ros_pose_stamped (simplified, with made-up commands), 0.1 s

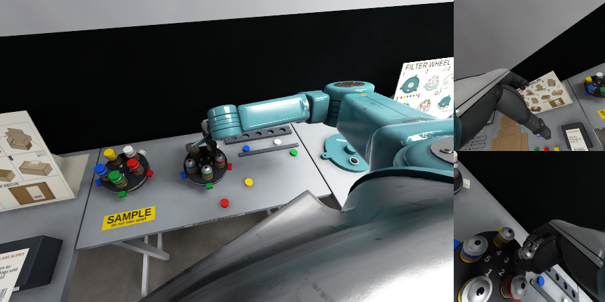R 450 -186 117, 0 0 -100, 97 -23 -1, 27, tips 14 25 124, 24 67 125, 6 67 126. L 446 351 528, 0 0 -100, -100 0 0, 96, tips 15 12 123, 21 -106 124, 4 -106 125. Base. Head -31 54. Camera 105 -38 589, 50 -31 -81, -52 -85 0
right_pose: {position: {x: 0.4496, y: -0.1856, z: 0.1167}, orientation: {x: -0.783, y: -0.622, z: 0.000, w: 0.003}}
right_gripper: {position: 0.0271}
right_thumb: {thumb_x: 0.0136, thumb_y: 0.0250, thumb_z: 0.1242}
right_index: {index_x: 0.0241, index_y: 0.0672, index_z: 0.1253}
right_middle: {middle_x: 0.0064, middle_y: 0.0670, middle_z: 0.1260}
left_pose: {position: {x: 0.4462, y: 0.3512, z: 0.5282}, orientation: {x: 0.707, y: -0.707, z: 0.000, w: 0.001}}
left_gripper: {position: 0.0960}
left_thumb: {thumb_x: 0.0151, thumb_y: 0.0120, thumb_z: 0.1231}
left_index: {index_x: 0.0212, index_y: -0.1057, index_z: 0.1242}
left_middle: {middle_x: 0.0041, middle_y: -0.1062, middle_z: 0.1253}
base: {forward: 0.0000, left: 0.0000, turn_left: 0.000}
head: {pan: -0.546, tilt: 0.939}

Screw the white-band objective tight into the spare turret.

right_pose: {position: {x: 0.4496, y: -0.1849, z: 0.1205}, orientation: {x: -0.688, y: -0.726, z: 0.002, w: 0.000}}
right_gripper: {position: 0.0294}
right_thumb: {thumb_x: 0.0138, thumb_y: 0.0235, thumb_z: 0.1242}
right_index: {index_x: 0.0236, index_y: 0.0691, index_z: 0.1253}
right_middle: {middle_x: 0.0064, middle_y: 0.0688, middle_z: 0.1260}
left_pose: {position: {x: 0.4458, y: 0.3509, z: 0.5285}, orientation: {x: 0.707, y: -0.707, z: 0.000, w: 0.001}}
base: {forward: -0.0001, left: -0.0001, turn_left: 0.000}
head: {pan: -0.543, tilt: 0.938}
